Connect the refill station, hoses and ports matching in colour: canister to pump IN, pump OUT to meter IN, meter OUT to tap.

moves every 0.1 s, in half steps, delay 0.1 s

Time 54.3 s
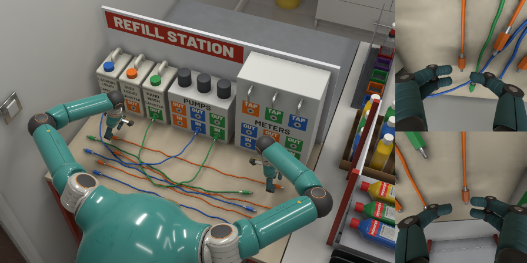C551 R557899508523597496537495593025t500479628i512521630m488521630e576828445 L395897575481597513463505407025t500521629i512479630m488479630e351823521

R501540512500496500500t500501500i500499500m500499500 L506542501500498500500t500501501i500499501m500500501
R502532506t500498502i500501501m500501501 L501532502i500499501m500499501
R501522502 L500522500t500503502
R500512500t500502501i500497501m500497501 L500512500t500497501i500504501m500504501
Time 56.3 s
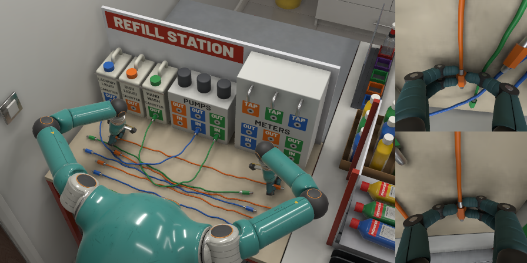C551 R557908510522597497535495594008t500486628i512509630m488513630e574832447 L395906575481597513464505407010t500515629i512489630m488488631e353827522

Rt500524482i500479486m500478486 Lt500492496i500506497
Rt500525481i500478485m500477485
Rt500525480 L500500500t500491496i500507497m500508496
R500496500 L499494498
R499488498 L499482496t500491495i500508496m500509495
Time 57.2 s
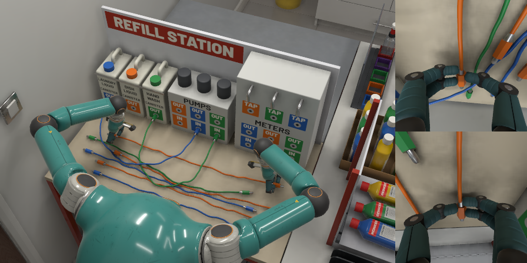C551 R555900508524597493535498594007t500487629i512509631m488513631e574827448 L395896571479597512464503407009t500514629i512489631m488488631e350821520

R477418437506494505500 L491408442492506516500
R485420411524488515500t500522484i500480487m500479487 L489414433489510519500i500511494m500512493
R482426401524484515500t500524481i500478485m500477485 L497424427489516519500t500487492m500513493
R473432405514482509500t500526478i500476483m500475483 L510436427488522514500e498468494
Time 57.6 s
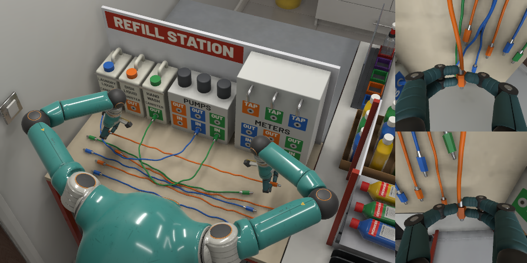C551 R550882494520598503529491595007t500487629i512509631m488513631e582816428 L393877558468594508459494409008t500514629i512489631m488488631e347813517

R471442426507480502500 L537456436489530509500t500486491i500512493m500514493
R478452451502476499500 L568472451491534504500
R500466477502468499500 L598486460491536504500t500485490i500513492m500514492e571504547
R520478497503462500500 L617494468492536506500e599482553
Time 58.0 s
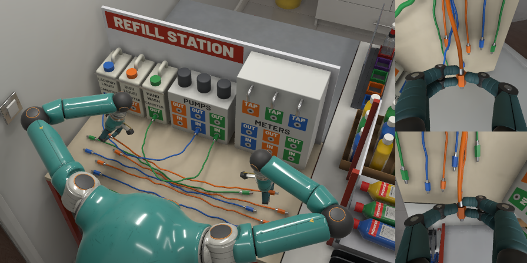C551 R545870480518598511513486598007t500487629i512509631m488513632e584809416 L402868545464593510440485422008t500514629i512489631m488488631e354811522

R533488510504462502500t500524482i500479486m500478486 L614496471495536506500t500484489m500515491e602466545
R535492516506466501500t500521485i500481488m500481488 L599496475496532505500e594460531
R527496512503474500500 L570500479497524502500t500483489i500514492m500516491e572470518
R517494509503482500500 L546496488500516500500
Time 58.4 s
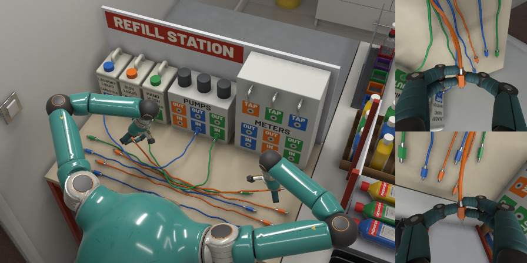C551 R552868482513597518487483598007t500487630i512509632m488513632e584806408 L425867539462591516423479440008t500514629i512490631m488488631e375803529

R506500505 L524502492t500482488i500515491
Lt500481487i500515490m500517490
L500500500
hold
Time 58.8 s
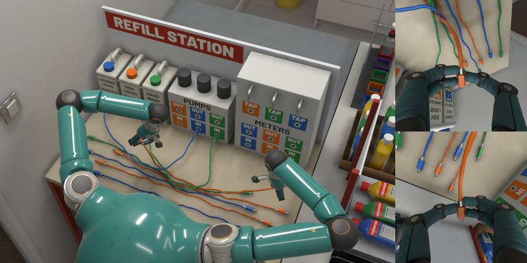C551 R553867483512597520481483597007t500487630i512509632m488513632e584806407 L429867538463591518420479443008t500514630i512490631m488488631e377803530

Lt500480486i500517489m500519489
B501503500
Lt500479485 B503510499
B505519498
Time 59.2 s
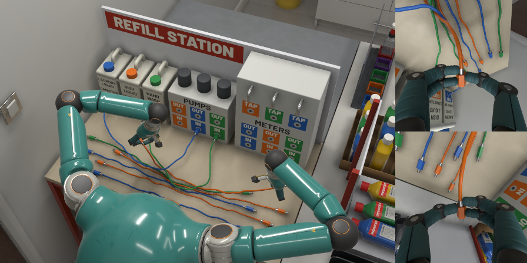C551 R553868483512597520481482597007t500487630i512509632m488513632e582806408 L429867538463591518420479443008t500514630i512490631m488488631e376803531

Lt500478484i500518488m500520488 B507526498
B508530498
Lt500477483m500521487 B508530497
Lt500477482i500519487 B508528497
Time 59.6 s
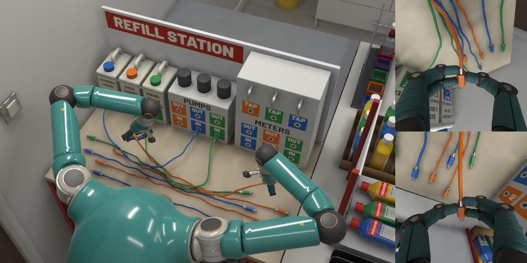C551 R545867489512597520482483597007t500487630i512509632m488513632e575806413 L421867545464591518420479444007t500514630i512490631m488488631e369803537

B507523498
Lt500476481i500520487m500522486 B505516499
B502508499
Lt500475480i500521486m500523485
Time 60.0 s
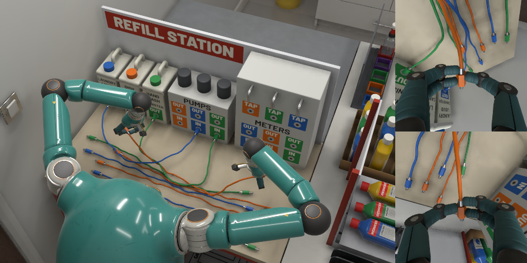C551 R536867496512597519483483597007t500487630i512509632m488513632e566806419 L413867552464591518420479444007t500514630i512490631m488488631e361803545

hold
hold
Lt500474478i500522484m500524484
hold
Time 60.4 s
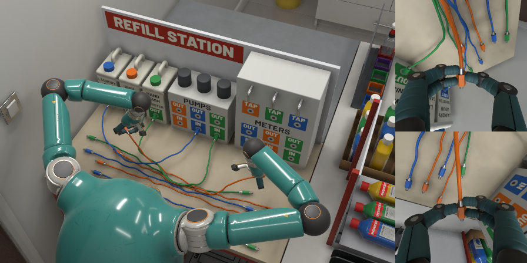C551 R537868495512597520483483597007t500487630i512509632m488513632e567806419 L414867552464591519420479444007t500514630i512490631m488488631e362803545

hold
Lt500473477i500523484m500525483
hold
Lt500472476i500523483m500526482
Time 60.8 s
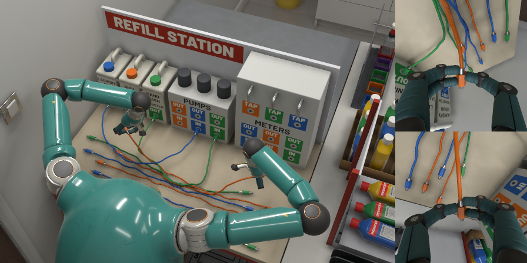C551 R537867495512597520483483597007t500487630i512509632m488513632e567806419 L414867552464591519420479444007t500514631i512491631m488488631e362803545

hold
R492498506500498500500 L500498503498502501500
R481498515501494502500 L499498506498506501500
R462494529504488502500 L497496512498512504500e503490498
R441492545504480502500 L495494519496518508500e505480496
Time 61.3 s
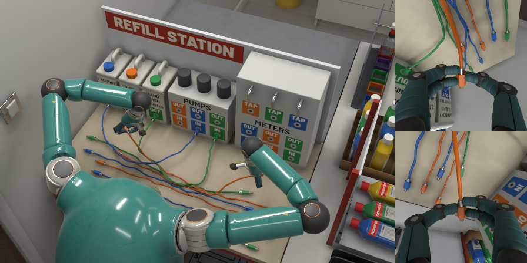C551 R535867497511597520481482597007t500487630i512509632m488513632e567807421 L414867552464591519419479446007t500513631i512491631m488488632e362803545

R422490560507474502500 L495490526496524511500e508480497
R409490569508472504500 L494490532493530513500e507492500
R406488574508470504500 L492492536493534513500e504496499
R405490573507468502500 L491496537491536514500
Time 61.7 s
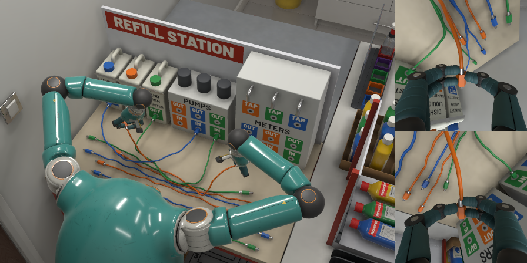C551 R517865511504596527462477590007t500487630i512509632m488513632e564812443 L413865559460589523412469465007t500513631i512491631m488488632e363800544

R403500571508470504500 L492504536492536516500
R405512570508470504500 L491518534492536516500
R407524569510470503500i500480487m500480487 L490532533492536516500
R407534569510470503500i500481487m500481488e451530578 L490542533493536513500
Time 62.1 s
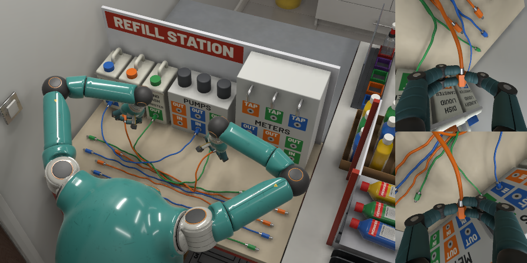C551 R499865525496595531446472579007t500487630i512509632m488513632e558816459 L411866566457586528410459488007t500513631i512491631m488488632e364801544

R407540566508470504500t500522483i500479486m500479487e447532573 L490548533493536513500
R407542566508470504500t500525480i500477484m500477484e444534568 L489550531492536516500
R409544565508470504500t500527478i500476482m500475483 L490552533494536515500
R410542566510472503500t500527477i500475482m500475482 L490550536494532512500
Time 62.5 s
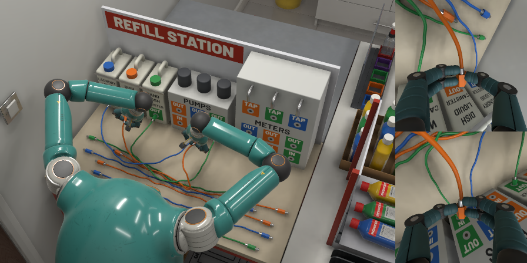C551 R476875542485593535429466561007t500487630i512509632m488513632e542825479 L408878574456582536417447518007t500513631i512491631m488488632e364807546

R420546566508474504500 L489548539493526510500
R434548565508476504500 L492546542494520509500
R457552563507482502500 L494542545498516507500
R476554561506488501500 L494538548498512504500
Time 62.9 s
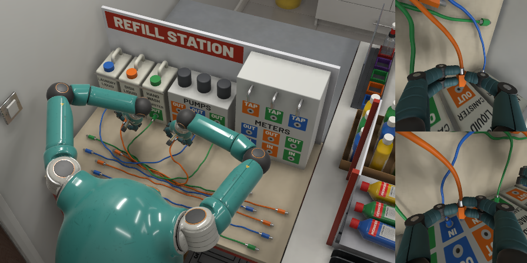C551 R459885556476590535419461544007t500487630i512509632m488513632e529833489 L406888583457581540426443534007t500513631i512491631m488488632e365812547

R490552556504490502500 L493532543498508501500
R498548550 L494528535498506501500
R501536537503496500500 L497520525
R501522524 L499512516501502502500
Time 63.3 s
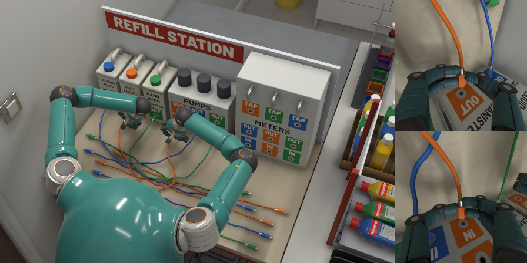C551 R457896568473590535417460539007t500487630i512509632m488513632e521839492 L405895592457580542429442539007t500513631i512491631m488488632e366816548

R501512512t500524481i500478485m500477485 L499506508
R502504503500500500500t500521484i500480487m500480487
Rt500521485i500481488m500480488
hold
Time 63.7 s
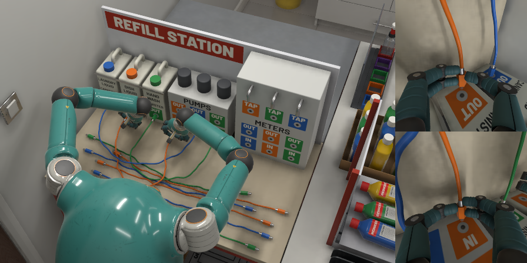C551 R457898570473589536416459537007t500487630i512509632m488513632e520840492 L405896593457580542429441539007t500513631i512491631m488488632e367817548

R500500500
hold
hold
L503498500
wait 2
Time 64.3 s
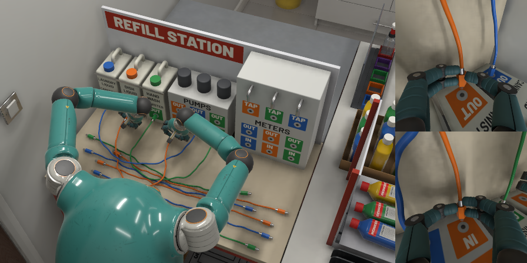C551 R457898570473589536417459537007t500487630i512509632m488513632e520840492 L405896594457580542429441539007t500513631i512491631m488488632e367817548

hold
R503498508498498501500 L505498506496498501500
R505498516495498504500 L508498514492496503500
R507498522494498502500 L511498521492496503500
R511498524496498501500 L512498526495496504500
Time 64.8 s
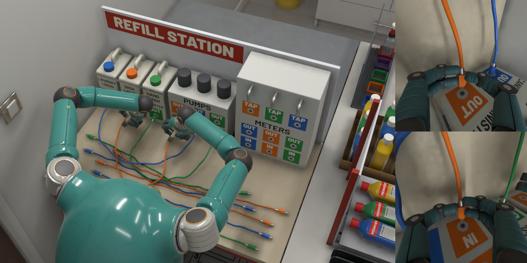C551 R457898572471590533417459537007t500487630i512509632m488513632e518840493 L407895595455581539429442540007t500513631i512491631m488488632e371818548

R509496526 L512498526497498502500
R511498524 L510498523
R509500518 L506500518
R507500512 L507500512
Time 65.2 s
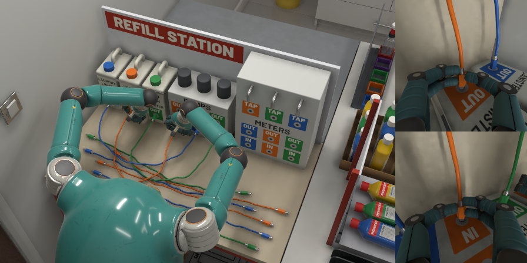C551 R459897577470590531416459537007t500486630i512509632m488513632e514839495 L408895600454581536430441540007t500513631i512491631m488488632e375819549

R507500512t500523482i500479485m500479486 L507498510
Rt500525479i500477483m500477484
Rt500527477i500475481m500475482
hold
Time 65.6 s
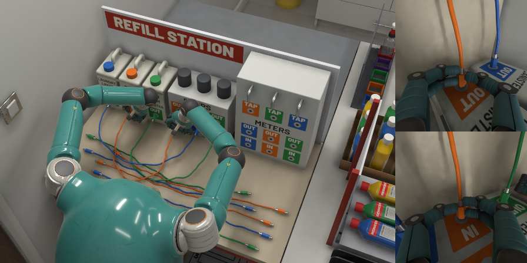C551 R460897578470590532416459537007t500487630i512509632m488512632e514839495 L409895601454581536430441540007t500513631i512491631m488488632e376819549

hold
R506500511 L507500510
R509500516 L508500514
R512500519 L511498517
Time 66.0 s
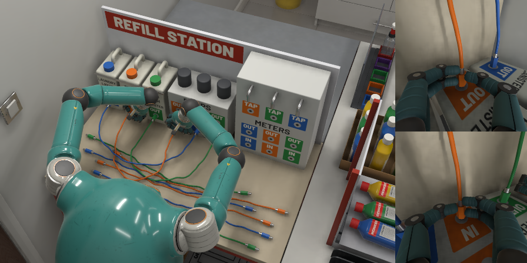C551 R460897578470590531416459537007t500487630i512509632m488512632e513839495 L409895602453581536430441540007t500513631i512491631m488488632e376820549

R513500523 L512498519
R515500526500502500500 L511500521
R516500528 L513500523
R519500528 L513498523
